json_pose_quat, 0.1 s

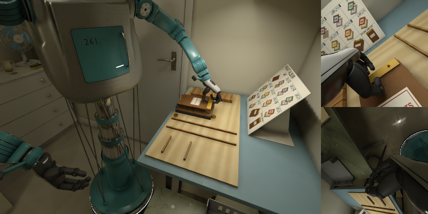R 369 -242 116, 70 72 -2, -4 1 -100, 24, tips 15 27 124, 21 67 125, 5 66 125. L 335 484 73, 2 -14 -99, -91 -41 4, 13, tips 18 -27 107, 18 -67 108, 6 -43 74. Base. Camera 741 -268 540, -64 57 -52, 67 74 -1
{"right": {"position": [0.369, -0.242, 0.116], "rotation": [0.654, -0.656, 0.282, -0.250], "gripper": 0.024, "thumb": [0.015, 0.027, 0.124], "index": [0.021, 0.067, 0.125], "middle": [0.005, 0.066, 0.125]}, "left": {"position": [0.335, 0.484, 0.073], "rotation": [0.053, 0.839, -0.540, 0.044], "gripper": 0.013, "thumb": [0.018, -0.027, 0.107], "index": [0.018, -0.067, 0.108], "middle": [0.006, -0.043, 0.074]}, "base": [0.000, 0.000, 0.000]}

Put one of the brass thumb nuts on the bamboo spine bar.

{"right": {"gripper": 0.025}, "left": {"position": [0.335, 0.484, 0.091]}}
